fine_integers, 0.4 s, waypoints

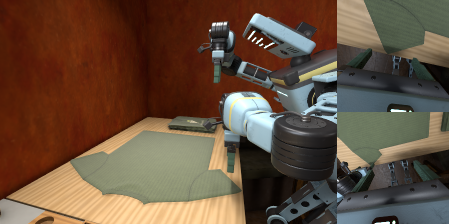R 432 7 382, 0 0 -100, 0 -100 0, 110. L 357 241 109, -2 -2 -100, 3 -100 2, 110. Base. Camera 376 919 427, 29 -93 -21, -95 -30 1
43226,736,38244,-31397,0,-10,11000,35670,24088,10929,31173,454,-355,11000,0,0,0

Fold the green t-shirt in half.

43230,741,38237,-31392,0,-9,11000,35540,23321,11026,31447,-74,-111,11000,10,-1,0
